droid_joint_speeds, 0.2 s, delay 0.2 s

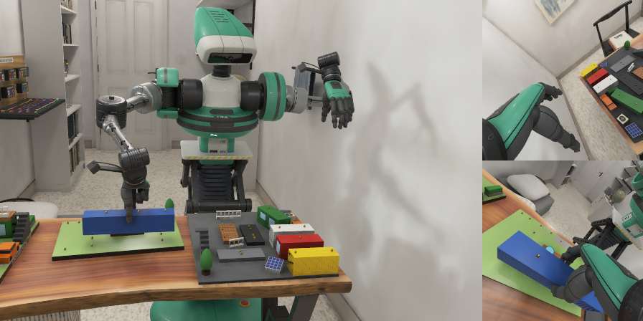R joints 88 39 -95 59 101 -113 -160, 493 -315 865, 0 -1 -100, -100 -4 1, 46, tips 16 16 124, 24 77 125, 6 77 125, -10 42 56, -22 42 51. L joints -37 80 80 136 89 -90 36, 361 328 1125, 0 -1 -100, -100 1 0, 96, tips 15 12 123, 21 -106 124, 4 -106 125, -13 -107 122, -28 -104 102. Torso joints 250. Base. Camera 1654 -231 1336, -95 19 -25, 19 98 5

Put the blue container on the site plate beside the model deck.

[-0.06, -0.03, 0.00, -0.07, -0.03, 0.05, -0.04, 0.68, 0.000, 0.000, 0.000, 0.000, 0.000, 0.000, 0.000, 0.000, 0.000, 0.000, 0.000, 0.000, 0.000, 0.000, 0.000, 0.00, -0.01, 0.00, 0.00, 0.00, 0.00, 0.00, 0.00, 0.000, 0.000, 0.000, 0.000, 0.000, 0.000, 0.000, 0.000, 0.000, 0.000, 0.000, 0.000, 0.000, 0.000, 0.000, 0.000, 0.000, 0.000, 0.00]
